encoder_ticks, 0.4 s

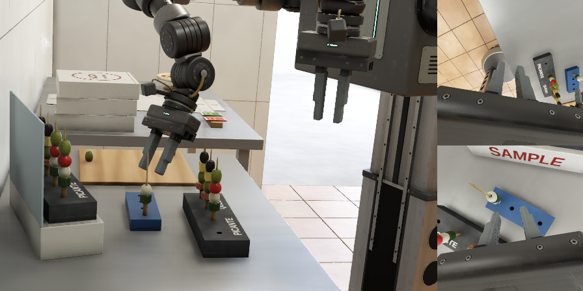R joints 90 20 -116 116 -55 -40 -22, 517 -102 110, 47 17 -87, 34 -94 0, 35. L joints 131 43 -127 129 -66 19 -154, 420 301 298, 0 0 -100, 57 -82 0, 20. Torso joints 841. Camera 1108 1099 490, -51 -83 -24, -86 51 7
3070,2280,729,3366,1418,1598,1801,35,3544,2533,606,3520,1294,2261,293,20,841

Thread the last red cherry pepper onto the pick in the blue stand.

3068,2535,685,3459,1549,1588,1563,35,3545,2534,606,3522,1294,2260,294,20,841
